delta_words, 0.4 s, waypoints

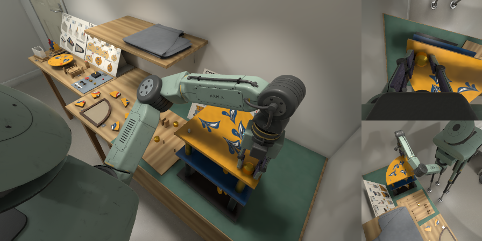R 191 483 295, -1 100 0, -90 0 44, 37. Base. Camera 1604, 0 71 70, 100 0 0

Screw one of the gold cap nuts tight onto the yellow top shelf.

R near 1 ccw 54 B499500500
